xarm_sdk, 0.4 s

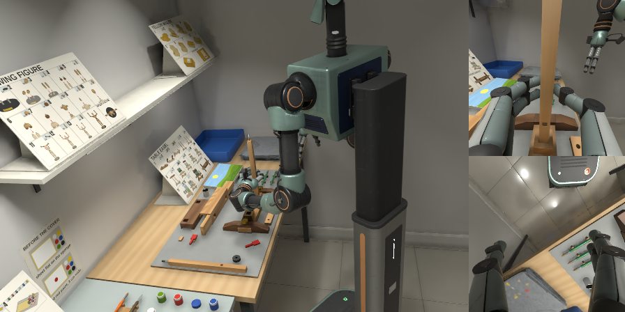R 433 -238 162, 0 0 -100, 0 100 0, 126, tips 0 -75 146, 12 74 147, -12 74 147. L 454 104 181, 58 -81 0, -81 -58 0, 14, tips 0 16 145, 12 -15 146, -12 -15 146. Base. Camera -767 1035 992, 75 -51 -42, -62 -77 -15
right.set_servo_cartesian([432.8, -238.0, 161.9, -179.9, -0.1, -180.0])
right.set_gripper_position(850)
right.move_thumb(0.0, -74.9, 145.6)
right.move_index(11.5, 73.6, 146.7)
right.move_middle(-11.5, 73.7, 146.7)
left.set_servo_cartesian([454.0, 104.1, 180.5, -1.7, -89.8, 127.3])
left.set_gripper_position(96)
left.move_thumb(0.0, 16.0, 144.6)
left.move_index(11.5, -15.3, 146.2)
left.move_middle(-11.5, -15.3, 146.1)
base.move(0.0, 0.0, 0.0)

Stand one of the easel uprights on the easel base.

right.set_servo_cartesian([432.8, -237.9, 161.9, -179.8, -0.1, -180.0])
left.set_servo_cartesian([453.6, 104.4, 179.0, 148.1, -89.9, -22.5])
left.set_gripper_position(126)
left.move_thumb(0.0, 18.7, 144.8)
left.move_index(11.5, -18.9, 146.4)
left.move_middle(-11.5, -18.8, 146.3)
